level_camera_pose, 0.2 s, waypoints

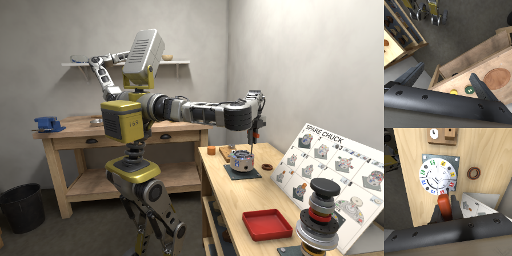R 277 335 883, 1 100 -2, 92 0 40, 15. L -319 98 1386, 0 100 0, -78 0 62, 110. Base. Camera 509, -1 28 96, 100 3 0
R569584471501600498592500540015 L420525596500600500422500562110 B500500500

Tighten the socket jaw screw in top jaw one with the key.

R569582471501600499559500580000
